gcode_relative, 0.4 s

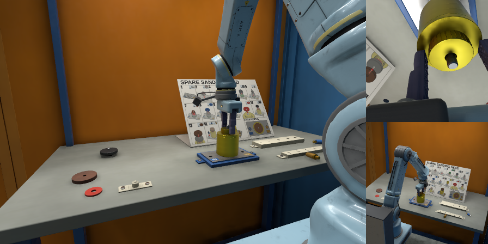R 495 -58 102, -1 -1 -100, -98 18 0, 53. Camera -29 265 229, 93 -31 -18, -32 -95 -1

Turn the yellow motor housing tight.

G91 G1 X-6.7 Y19.9 Z0.1 A0.2 B0.0 C49.2 S53.3
